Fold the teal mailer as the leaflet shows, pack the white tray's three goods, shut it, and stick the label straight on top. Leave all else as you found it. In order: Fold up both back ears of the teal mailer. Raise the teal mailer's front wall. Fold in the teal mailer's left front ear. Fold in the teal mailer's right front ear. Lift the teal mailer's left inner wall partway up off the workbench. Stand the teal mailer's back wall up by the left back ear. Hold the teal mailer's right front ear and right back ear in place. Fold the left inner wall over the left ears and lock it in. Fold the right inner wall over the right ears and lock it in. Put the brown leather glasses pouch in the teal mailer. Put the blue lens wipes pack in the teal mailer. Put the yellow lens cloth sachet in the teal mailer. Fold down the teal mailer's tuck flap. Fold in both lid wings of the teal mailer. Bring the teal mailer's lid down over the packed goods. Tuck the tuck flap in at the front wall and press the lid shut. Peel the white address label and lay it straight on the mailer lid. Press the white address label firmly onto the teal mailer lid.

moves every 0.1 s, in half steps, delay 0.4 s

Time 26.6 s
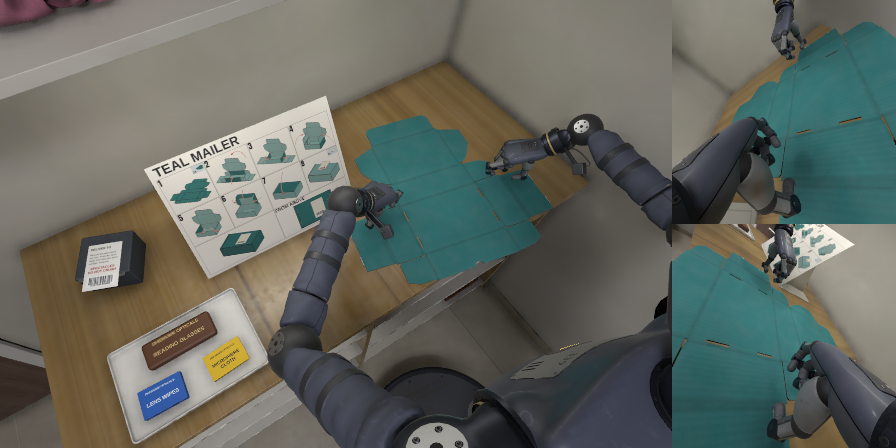C560 R611712408486599501401486509030t516516607i516578607m506543575r490540566l479539560e675664334 L529711378510599509430514430029t516484607i516422607m506457574r490460566l478461559e482671281

L498500496
hold
R500500500500500500500
hold
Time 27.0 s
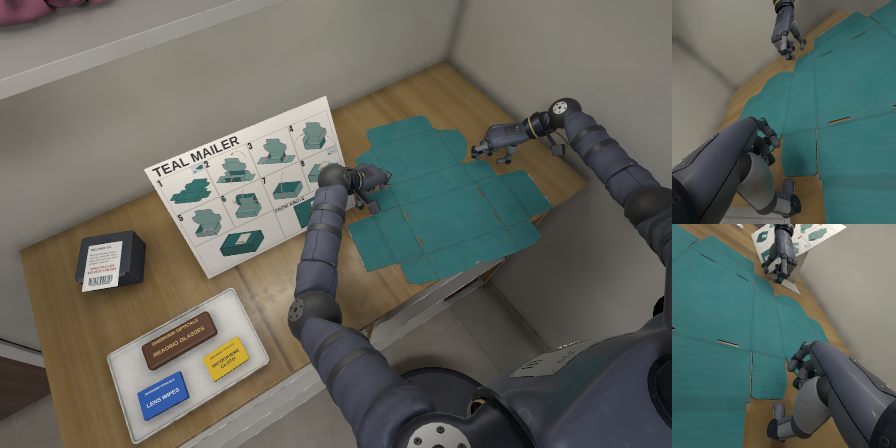C560 R606714421486599501401486509030t516516607i516578607m506543575r490540566l479539560e657661346 L524714392510599509430514430029t516484607i516422607m506457574r490460566l478461559e491665294

L500502502
L498502500
hold
hold
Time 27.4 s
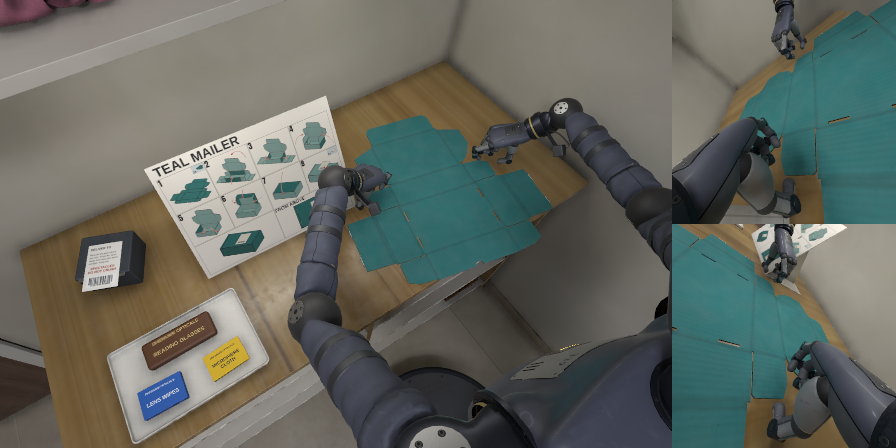C560 R606713421486599501401486509030t516516607i516578607m506543575r490540566l479539560e657661346 L524713391510599510430514430029t516484607i516422607m506457574r490460566l478461559e490665293

hold
R498514498 L502512500
R498524498 L504522498500500498500
R498524498 L504522498
R496516498 L504516502
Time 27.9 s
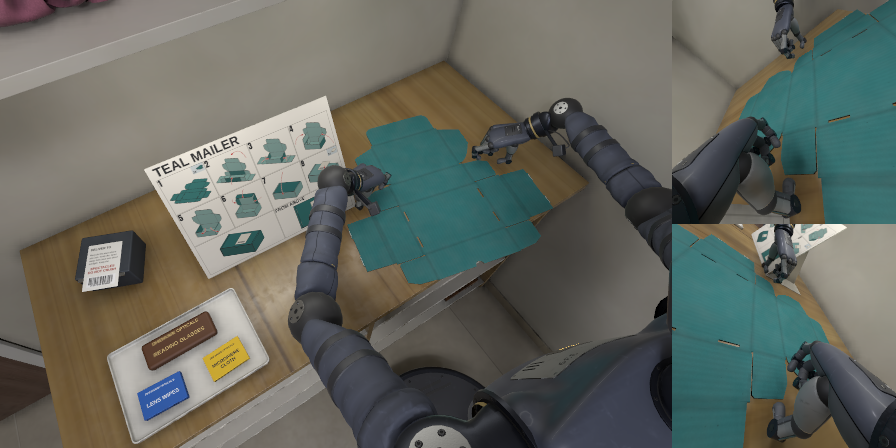C560 R606713421486599501401486509030t516516607i516578607m506543575r490540566l479539560e657661346 L524714391510599510430514430029t516484607i516422607m506457574r490460566l478461559e491665294

R492508498 L508508504
R486506495 L512504503
R484506495 L516504505
R486504495 L514504507
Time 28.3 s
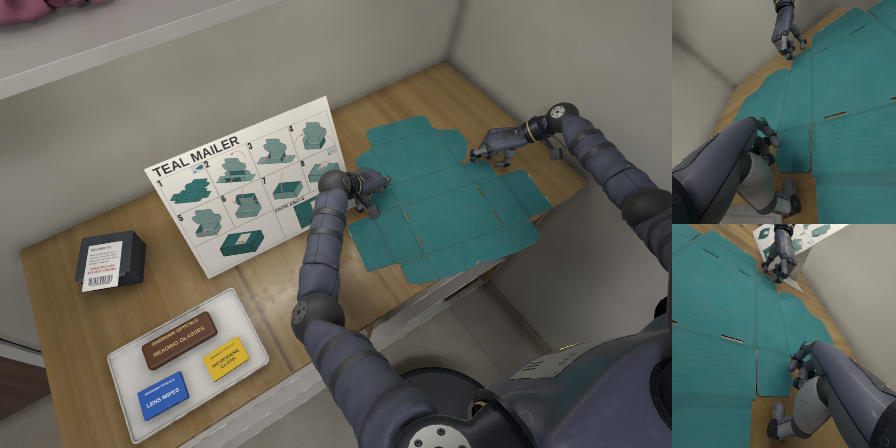C560 R606717421486599501401486509030t516516607i516578607m506543575r490540566l479539560e656662346 L525717391510599510430514430029t516484607i516422607m506457574r490460566l478461559e492666293

R492496496500500508500 L510494505504500494500
R494484498501500516500t502501500 L508484502511502489500
R494474500501500522500 L504474500515500485500
R494468496501500524500 L506468498517500483500t502498499
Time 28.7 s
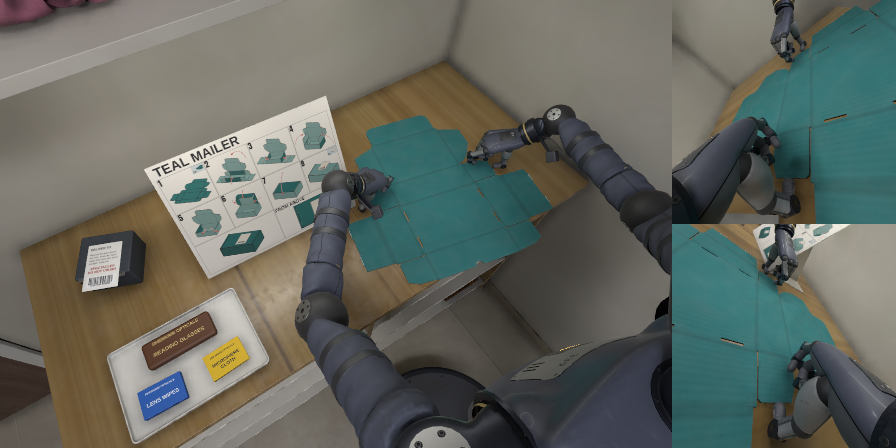C560 R604718420486599502401486509030t515516607i516578607m506543575r490540566l479539560e655663346 L527718392510599510430514430029t515484607i516422607m506457574r490460566l478461559e494666294

R492466494503500524500t503503499 L510466499517500483500
R488464493503500524500 L514464503517500483500
R482466493501500522500t503503498 L520464505515500485500t503497499
R476468491501500518500 L526468507513500487500
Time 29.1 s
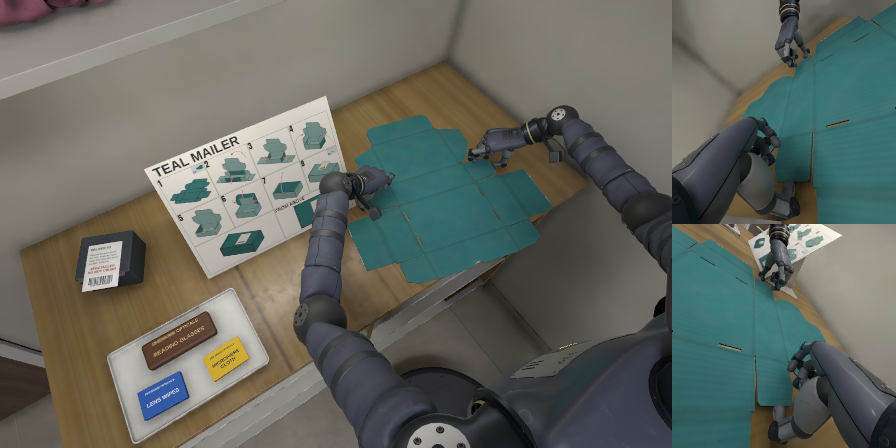C560 R603715420477597502403477509031t515514608i516578607m506543575r490540566l479539560e657664345 L527715392516597516431523431031t515486607i516422607m506457574r490460566l478461559e492668292

R468472490499504514500e513510489 L532472510509496488500
R464478490499508510500t503501499 L535476512507492490500
R461484488499510510500 L539482516506488492500t503500500
R459490488501512510500 L541490518508486494500
